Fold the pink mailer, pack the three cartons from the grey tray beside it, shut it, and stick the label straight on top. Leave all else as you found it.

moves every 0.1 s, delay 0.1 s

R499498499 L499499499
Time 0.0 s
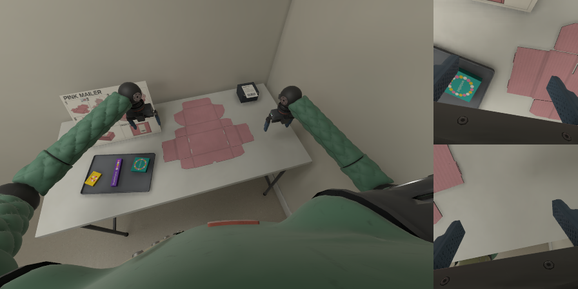C558 R579685391500600500597500522110e644645284 L411679391500600500597500523110e350629280

B500504497
B501514489
B501527478
B502539469
L496499497 B503549462
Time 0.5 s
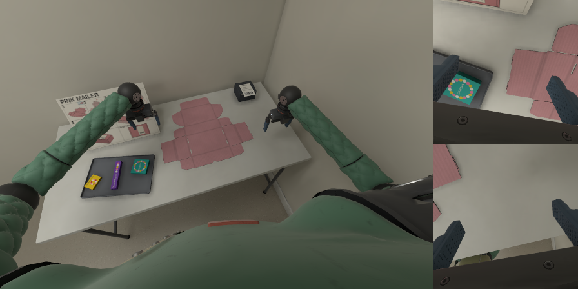C558 R576685391500600499597501522110e641645284 L409679391500600500597500523110e347629279

B504554459
B504556457
B503552460
R504501500 B502546464
B502536472
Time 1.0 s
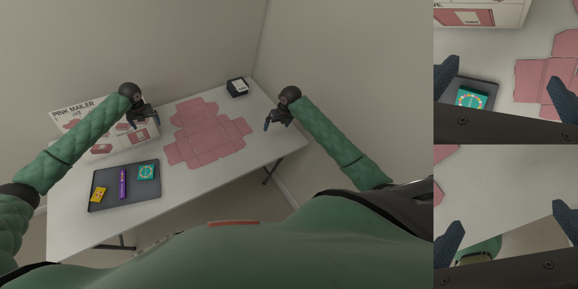C558 R579684392500600500597500522110e645645284 L412680392500600500597500523110e352629281

B501521484
hold
hold
hold
hold
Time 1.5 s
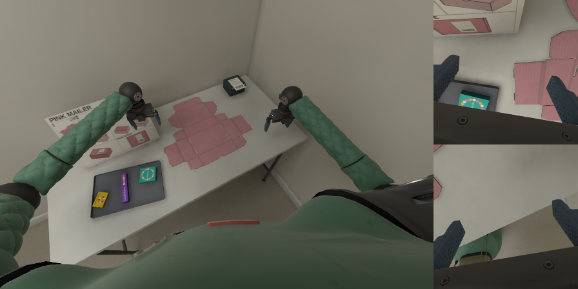C558 R579685391500600500597500522110e644645284 L411679391500600500597500522110e350629281

hold
hold
R483498499500493500460 L510500504500508500460
R470499499500485500460 L524500510500516500460
R463500500500482500460 L532499514500520500460
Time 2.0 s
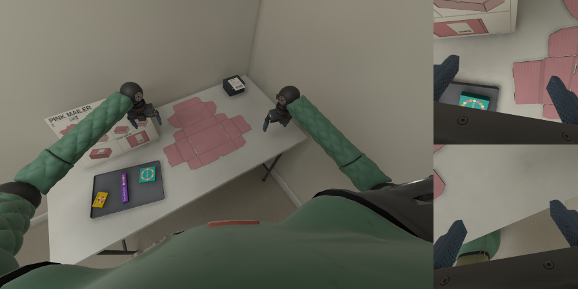C558 R573685392500600500595500532083e643646287 L416680394500600500599500512104e353629285

R464500500500482500460 L529499514500520500460
R465500499500482500460 L528499512501519500460
R465499499501482500460 L527499512501519500460
R464498499501482500460 L527500511500519500460
R464499499500482500471 L526499511500519499475
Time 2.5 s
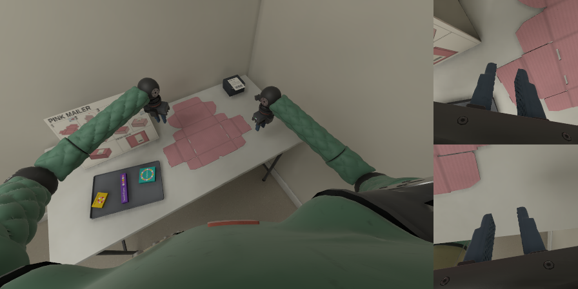C558 R554685392500600500579499561008e636646296 L431680400499600500597501476004e360628295

R464500499500482500500 L527500511500520499500
R466499499500482500500 L526499512501519500500
R466499499500482500500 L527499512501519500500
R465499499500482501500 L528499512500520500500
R463499499500482501500 L527499512500520500500
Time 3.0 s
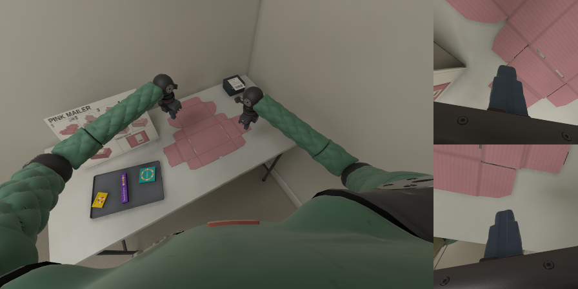C558 R536686392500600500554500584000e627647306 L446681407500600500582500443000e369626306

R463499500500482500500 L528499512500519500500e522492524
R464500500500482500500 L526500512501519500500e521491523
R466499499500484500500 L528499512501519499500
R478498498501490500500 L528499512500519499500
R491498498 L528499511500518500500
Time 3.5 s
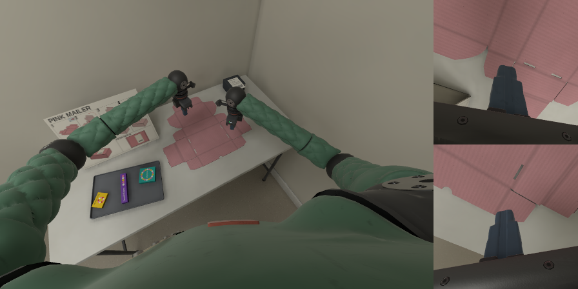C558 R519686392501600500528500596000e618648315 L461681414501600500557500418000e380622316

L517499507500512500500
L506498502
hold
hold
hold
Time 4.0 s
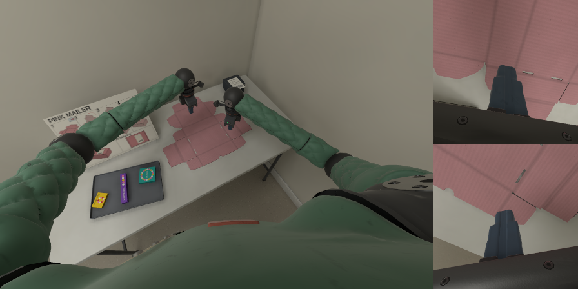C558 R518686392500600501528499596000e617648315 L465681416500600500548500412000e383621319

hold
L500498498
R500498498 L500497497
hold
hold
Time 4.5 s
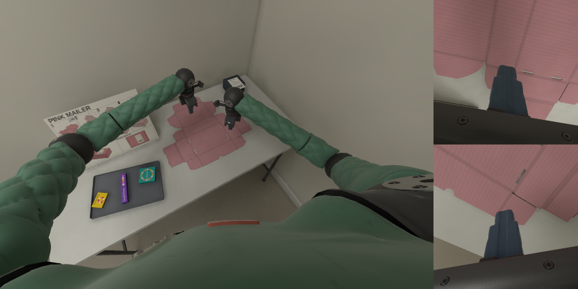C558 R519686392500600501528499596000e618648315 L465681416500600500548500412000e383621319

R499498499
hold
R496508500 L499508499
R491527502 L500523499
R487541504 L500536498
R487545504 L499539499501500500500
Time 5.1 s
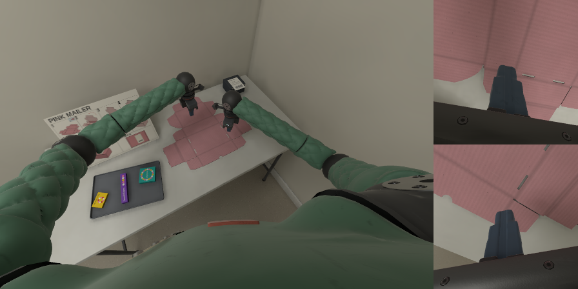C558 R516696393500600500528500596000e614651314 L465690416500600500548499412000e385624318

R487545504500500500500 L499540498
R488545503 L500539498
R490535502 L501538498e518510501
R496518501 L501539498
R499506500 L499530499
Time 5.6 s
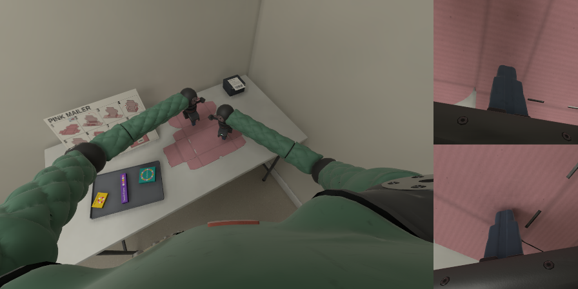C558 R511716395500600500528500596000e607655313 L466712415500600500548500412000e391631315

R500503499 L500516498
R499504498 L500506498
R499503499 L499504498
R499504499 L499503499
L499504500
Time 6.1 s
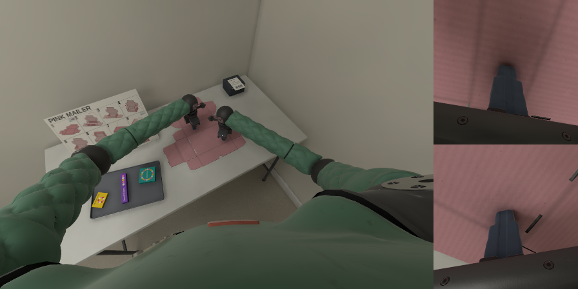C558 R511718396500600500528500596000e606655313 L465718416500600500548500412000e393633315

L499504500
hold
hold
R500505495 L501505496
R503505490 L503505491
R506505481 L507505482
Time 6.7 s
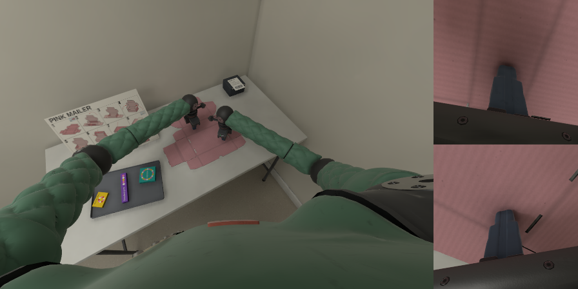C558 R511718396500600501528499596000e607655313 L466718416500600501548500412000e393633315

R510505473 L510506473
R512505469e512505482 L512506469
R513505469 L512506468
R511505471 L511506470
R511505471 L511506470
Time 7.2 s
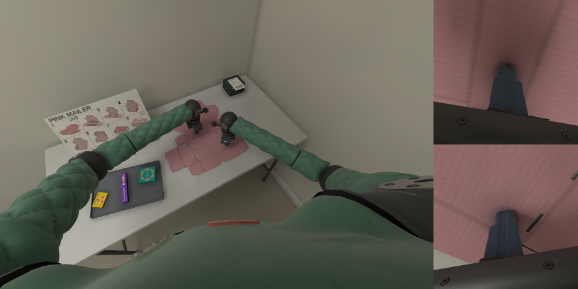C558 R516717384500600501528499596000e616656304 L471717404500600501548501412000e389637309

R511505472 L511506471e499507492
R511505472 L511506471
R510505475499499500500 L510506474
R508505480 L508506479
R505505487 L505506486
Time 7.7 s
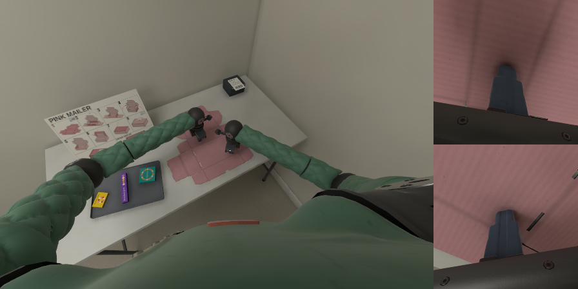C558 R521718371500600501527499596000e624655297 L476718392500600501548501412000e386639305

hold
hold
hold
R501497496499501500500
R501489494499502500500
R501485484
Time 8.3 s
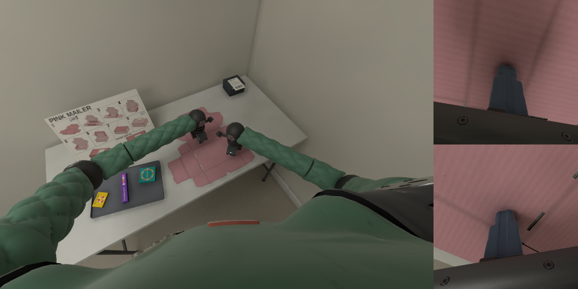C558 R522717369500600500528500596000e625655296 L476718391500600501548501412000e386640305

R500487471
R500492461
R501494456
R503496456
R506499459
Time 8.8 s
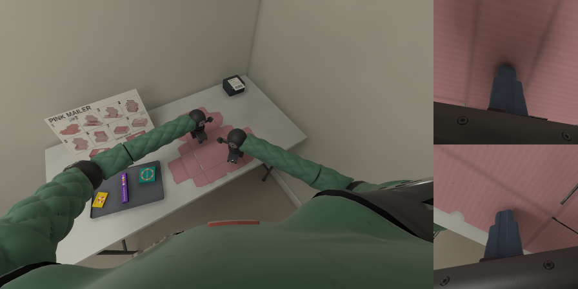C558 R523712350500600500529500596000e632654287 L476718391500600501548501412000e386640305

R508504465
R510507474
R507506485
hold
hold
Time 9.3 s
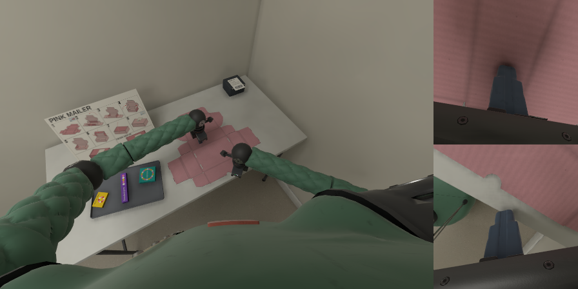C558 R526715339500600500529500596000e637652280 L476718391500600501548501412000e386640305

hold
R498504502
R498508505
R498508504501500499500
R498505502
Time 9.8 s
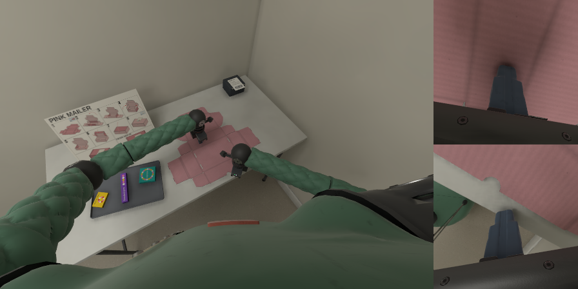C558 R526717341500600500529500596000e636653281 L476718391500600501548501412000e386640305

R498502503
R497499505
R497493503
R498487501
R498480502
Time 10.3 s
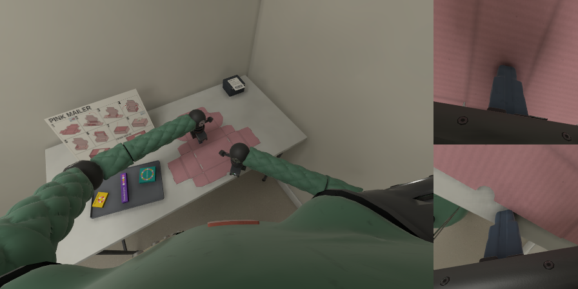C558 R525716342501600500529500596000e634653282 L476718391500600501548501412000e386640305

R497475503
R496471505
R495469507
R493467509
R492465511e491501514
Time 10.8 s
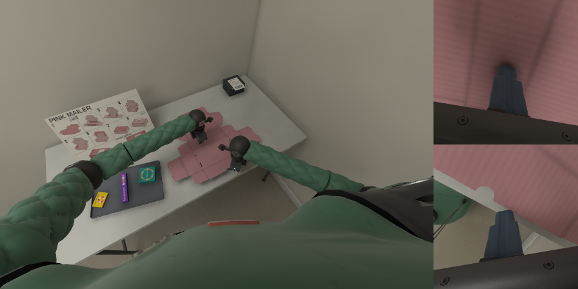C558 R524703345501600500529500596000e634652287 L476718391500600501548501412000e386640305

R491465513
R489466515
R488468518
R487470519
R486472521e485498528
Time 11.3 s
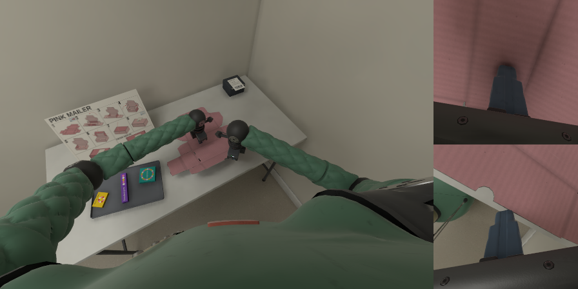C558 R520687352501600500529500596000e628652296 L476718391500600501548501413000e386640305

R485474523e491487539
R484476524e496477548
R486480521501501502500e502471546
R495498504504505505500e517476518
R506517484507509508500e530489482
